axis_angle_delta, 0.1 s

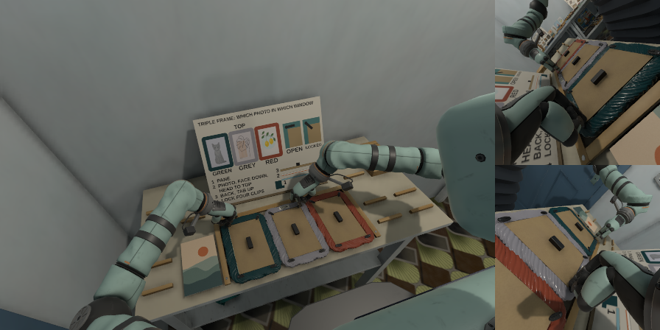R 460 -44 32, 0 0 -100, 0 100 0, 0, tips 18 37 68, 14 41 105, 5 36 63. L 464 198 28, 0 0 -100, 0 100 0, 0, tips 18 -37 67, 15 -38 104, 5 -37 63. Base. Camera 82 198 659, 69 -14 -71, -27 -96 -7

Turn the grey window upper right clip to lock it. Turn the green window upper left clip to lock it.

right position: 0.0 0.1 0.9; thumb: 0.0 0.1 0.0; index: -0.1 0.0 0.0; middle: 0.0 0.0 0.0
left position: -0.3 0.3 -0.3; rotation: 0.73 0.66 -0.19 0.2; thumb: 0.1 -0.1 0.0; index: -0.1 -0.3 0.1; middle: 0.1 0.0 0.0
base: 0.0 0.0 0.0
